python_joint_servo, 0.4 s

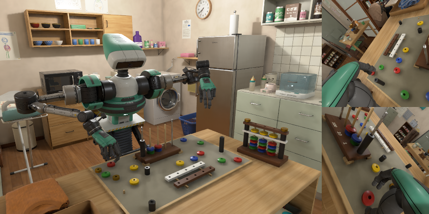R joints 100 98 -102 141 70 -46 18, 388 -249 52, 0 0 -100, 87 50 1, 50, tips 15 14 124, 24 79 125, 6 79 126, -10 41 66, -22 40 59. L joints 118 80 -85 117 98 -72 10, 473 267 243, 0 0 -100, -87 49 0, 96, tips 15 12 123, 24 -105 124, 6 -106 125, -10 -40 67, -21 -39 59. Torso joints 205. Base. Camera 1298 -607 557, -78 56 -27, 59 81 -2
right.servo_j([1.745, 1.718, -1.777, 2.454, 1.226, -0.810, 0.307])
right.gripper.move(0.050)
right.move_thumb(0.015, 0.014, 0.124)
right.move_index(0.024, 0.079, 0.125)
right.move_middle(0.006, 0.079, 0.126)
right.move_ring(-0.010, 0.041, 0.066)
right.move_little(-0.022, 0.040, 0.059)
left.servo_j([2.053, 1.404, -1.477, 2.045, 1.704, -1.261, 0.169])
left.gripper.move(0.096)
left.move_thumb(0.015, 0.012, 0.123)
left.move_index(0.024, -0.105, 0.124)
left.move_middle(0.006, -0.106, 0.125)
left.move_ring(-0.010, -0.040, 0.067)
left.move_little(-0.021, -0.039, 0.059)
torso.move(0.205)
base.move(0.000, 0.000, 0.000)

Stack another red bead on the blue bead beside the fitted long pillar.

right.servo_j([1.704, 1.696, -1.809, 2.438, 1.153, -0.761, 0.340])
right.gripper.move(0.040)
right.move_thumb(0.015, 0.019, 0.124)
right.move_index(0.024, 0.074, 0.125)
right.move_middle(0.006, 0.074, 0.126)
right.move_ring(-0.010, 0.040, 0.066)
right.move_little(-0.021, 0.040, 0.058)
left.move_index(0.023, -0.106, 0.124)
